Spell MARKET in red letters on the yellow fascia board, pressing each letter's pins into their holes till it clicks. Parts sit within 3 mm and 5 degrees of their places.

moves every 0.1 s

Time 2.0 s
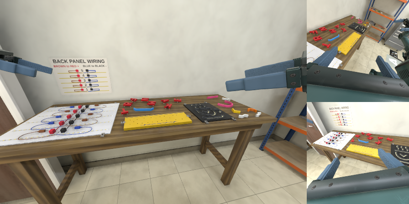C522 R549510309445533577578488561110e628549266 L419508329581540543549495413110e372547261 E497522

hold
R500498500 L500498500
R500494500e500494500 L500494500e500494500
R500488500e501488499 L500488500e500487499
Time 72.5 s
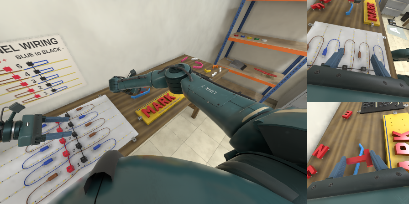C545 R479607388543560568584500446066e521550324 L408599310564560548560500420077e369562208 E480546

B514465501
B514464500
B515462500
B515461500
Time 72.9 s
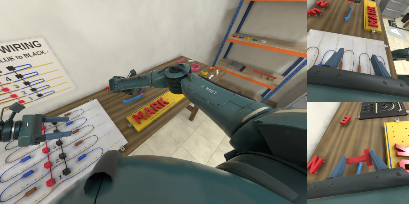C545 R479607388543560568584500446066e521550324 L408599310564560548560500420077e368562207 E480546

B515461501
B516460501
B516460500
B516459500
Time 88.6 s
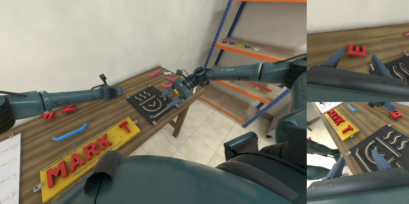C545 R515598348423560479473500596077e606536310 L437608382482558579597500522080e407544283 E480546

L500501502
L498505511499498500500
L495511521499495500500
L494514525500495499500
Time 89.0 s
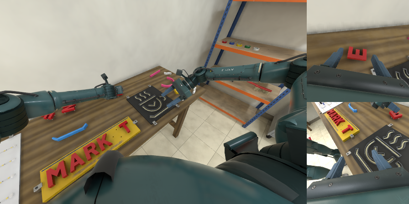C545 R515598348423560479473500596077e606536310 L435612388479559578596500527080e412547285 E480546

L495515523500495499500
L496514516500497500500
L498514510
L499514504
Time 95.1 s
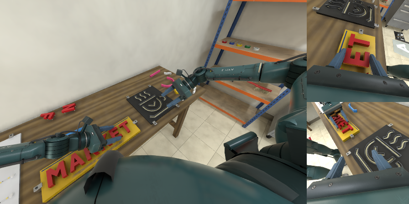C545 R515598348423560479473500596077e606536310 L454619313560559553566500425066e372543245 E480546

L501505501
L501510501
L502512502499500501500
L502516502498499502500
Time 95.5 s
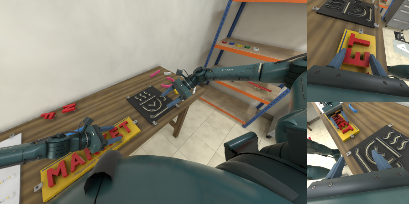C545 R515598349423560479473500596077e606536311 L454619314560559554566501425066e373545246 E480546

hold
L502516502
hold
hold
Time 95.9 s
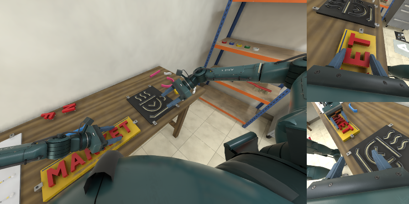C545 R515598349423560479473500596077e605536311 L454620314560559554566501425066e373545246 E480546

hold
L501508501499500501500
L500502500500500500500
L500499500
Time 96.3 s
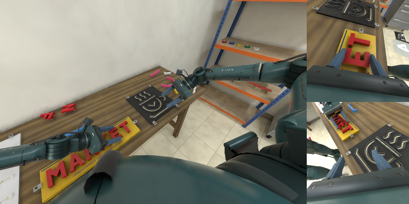C545 R515598348423560479473500596077e605536310 L454619313560559554566501425066e372545244 E480546

L500497500
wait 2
L500498500
L500500500
hold
L500500500501500500511
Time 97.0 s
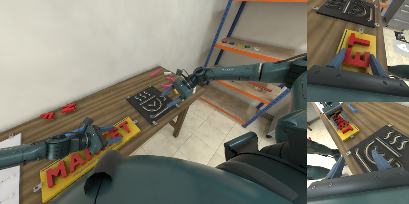C545 R515598348423560479473500596077e606536310 L454620313560559554566501425066e372545244 E480546

hold
hold
hold
hold
hold
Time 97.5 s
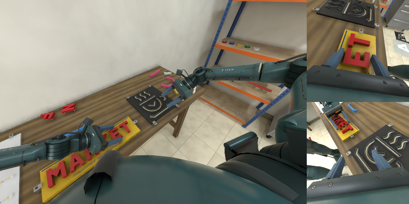C545 R515598348423560479473500596077e606536310 L454619313560558555566502425077e372546244 E480546

L500491500
L500480500
L498471499
L497470498
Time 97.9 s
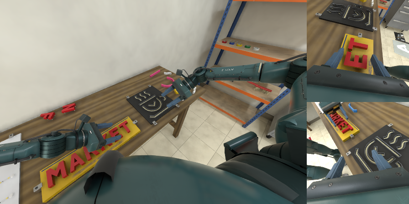C545 R515598348423560479473500596077e606536310 L454612313560558555566502425077e372539244 E480546

L498480499
Le502488503
L500500500499500500500
Le503494505
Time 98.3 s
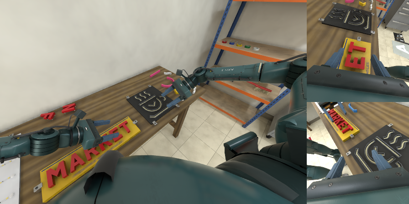C545 R515599348423560479473500596077e606536310 L453607313560558555566502425077e372532244 E480546

Le502494504
Le503494505
Le503493505
hold
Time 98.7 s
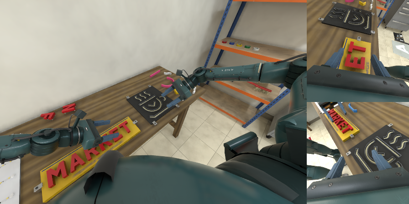C545 R515599348423560479473500596077e606536310 L453607313560558554566502425077e373529246 E480546

L500501500e503493505
Le504492506
L498493499500500500533
L493475497
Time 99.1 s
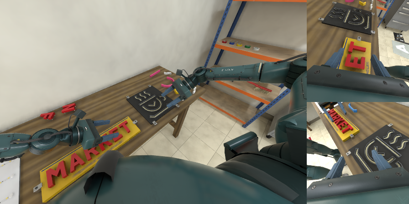C545 R515598348423560479473500596077e606536310 L453606313560558554566502425079e374526247 E480546

L485465494
L474472489
L468485487e486507452
L472495489e487518457
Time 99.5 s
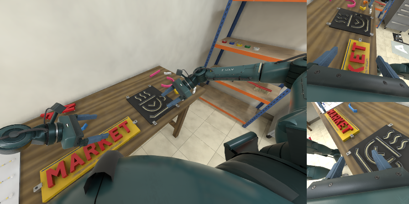C545 R515598348423560479473500596077e606536310 L443595309560558555566502425110e370521231 E480546

L480500493
L491502496
R500500500
hold
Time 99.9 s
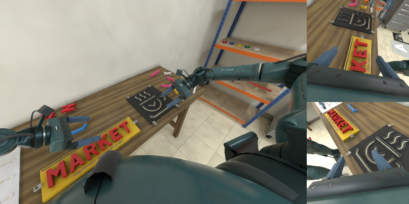C545 R515598348423560479473500596077e606536310 L438595307560558554566502425110e368525223 E480546

hold
hold
hold
hold
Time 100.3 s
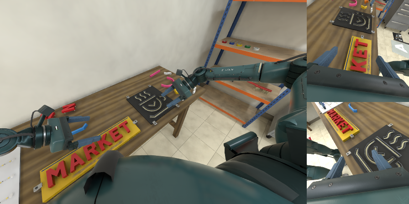C545 R515598348423560479473500596077e606536310 L438595307560558554566501425110e368525223 E480546

hold
hold
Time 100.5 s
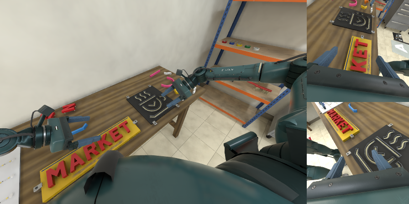C545 R515598348423560479473500596077e606536310 L438595307560558554566501425110e368525223 E480546

hold
hold
hold
hold
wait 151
done
